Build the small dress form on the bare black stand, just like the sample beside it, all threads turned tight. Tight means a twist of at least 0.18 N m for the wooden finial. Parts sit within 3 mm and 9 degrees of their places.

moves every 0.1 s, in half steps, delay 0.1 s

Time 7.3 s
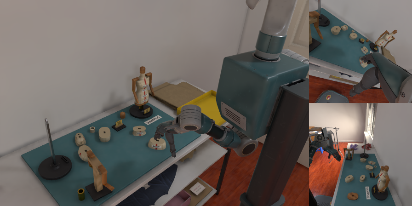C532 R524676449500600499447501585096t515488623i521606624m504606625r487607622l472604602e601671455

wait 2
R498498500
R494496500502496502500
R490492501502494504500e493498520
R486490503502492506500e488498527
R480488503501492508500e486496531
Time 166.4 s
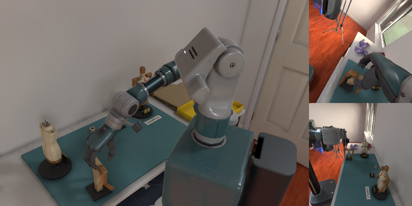C532 R467669418500600499420500440042t515518624i524575625m506575625r490540566l479539560e543605490

R502536496500500502500
R500538496t500505500i500495500m500495500
R500528496t500504500i500495500m500495500
Rt500504500i500495500m500495500
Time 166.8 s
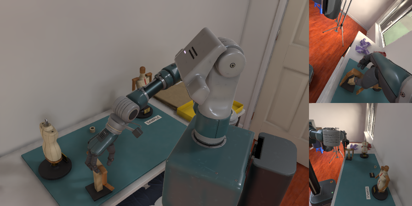C532 R467676418500600499420499440032t515523624i524570625m506570625r490540566l479539560e542609490

R502504496t500504500i500495500m500495500
Rt500504500i500495500m500495500
Rt500504500i500495500m500495500
Rt500505500i500495500m500495500
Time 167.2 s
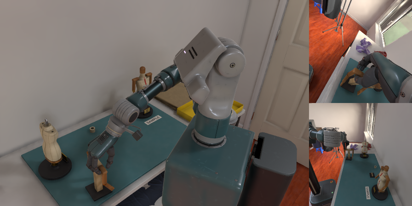C532 R467677418500600499420499440023t515527624i524564625m506565625r490540566l479539560e542609490

Rt500505500m500499500
Rt500501500i500499500m500499500
Rt500506498i499496498m500497498r500500499l500500499
Rt501511496i499494497m500493497r500500497l501500497
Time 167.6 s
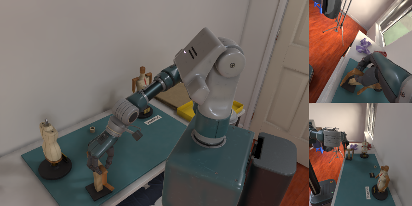C532 R467677418499600499420499440018t515530625i524562626m506563626r490540566l479539560e542609490

Rt501514495i499492497m499492496
Ri499493498m499493497r500500497
Rt501513496r500500497l501500497
R500492498
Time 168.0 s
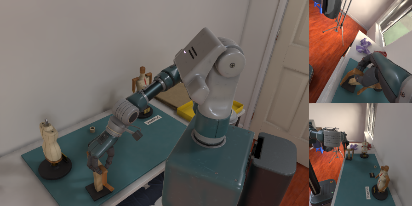C532 R467677418500600499420499440015t515531624i524561625m506562625r490540563l479539557e542609490

R500484498r500500497
R502476498r500500497l500500498e508484501
R500472494e502482498
R495470484r500501497l500501498e492482498
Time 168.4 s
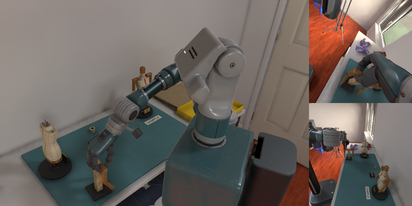C532 R467674418499600499420499440015t515531624i524561625m506562625r490540560l479539554e542607490

R488470469500496500500
R473476450498494498500
R460482441498492498500r499501499l500501499
R444482462498490498500
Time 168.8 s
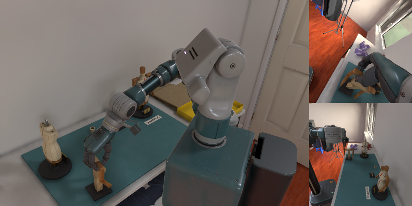C532 R464668413500600498421499438015t515531624i524561625m506562625r490540558l479540552e536604489

R430474496498490498500
R419464539496492498500i499492498r500501499l500501499
R412458569496494500500e482500493
R410456587498494500500e480504493
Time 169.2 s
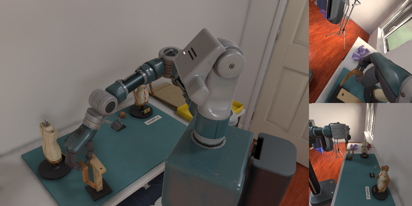C532 R450663411502600497426499433015t515531624i524561625m506561625r490541557l478541551e525602485

R410456589498494500500r500502499e475506490
R412460591498494498500
R416464593500494498500
R429476584500494498500
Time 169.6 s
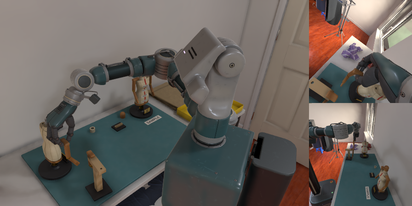C532 R428654433504600494429499430015t515531624i524561625m506561625r490543556l478542551e517604482

R445490571498494500500
R465508544
R483522521500498500500
R496518506
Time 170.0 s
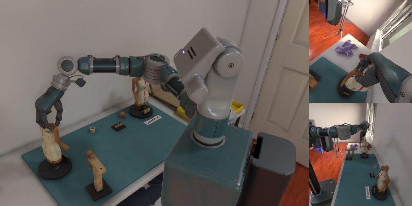C532 R418653446505600493431498427015t515531624i524561625m506561625r490543556l478542551e510608478

R500506500502500500500e498500498
Re498492498
hold
hold
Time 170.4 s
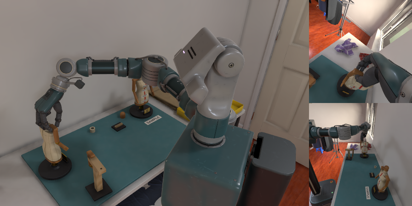C532 R417655447505600494432499427015t515531624i524561625m506561625r490543556l478542551e510607478

hold
R502504498
R502508498500502498500
R502508496
